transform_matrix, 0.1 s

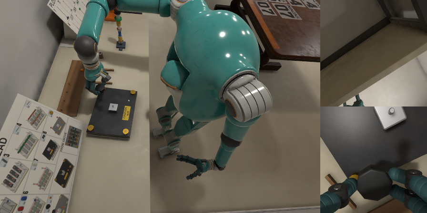R 444 -103 900, 0 0 -100, 72 70 0, 35, tips 0 -27 145, 12 26 147, -12 25 147. L 102 322 610, 97 -19 14, 7 81 58, 126, tips 0 75 145, 12 -74 147, -12 -74 147. Base. Camera 380 392 1544, -24 -44 -86, -95 30 12
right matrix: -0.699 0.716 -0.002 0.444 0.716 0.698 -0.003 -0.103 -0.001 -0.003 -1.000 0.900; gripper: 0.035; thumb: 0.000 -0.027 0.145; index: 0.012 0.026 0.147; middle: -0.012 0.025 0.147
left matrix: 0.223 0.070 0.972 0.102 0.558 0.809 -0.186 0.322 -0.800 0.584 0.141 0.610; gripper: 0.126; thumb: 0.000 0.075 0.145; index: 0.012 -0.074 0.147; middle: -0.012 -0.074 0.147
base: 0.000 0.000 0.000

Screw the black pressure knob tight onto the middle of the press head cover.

right matrix: -0.797 0.605 -0.004 0.427 0.604 0.797 0.005 -0.059 0.006 0.002 -1.000 0.900; gripper: 0.020; thumb: 0.000 -0.020 0.143; index: 0.012 0.019 0.145; middle: -0.012 0.019 0.145
left matrix: 0.223 0.070 0.972 0.102 0.557 0.809 -0.186 0.323 -0.800 0.583 0.142 0.610
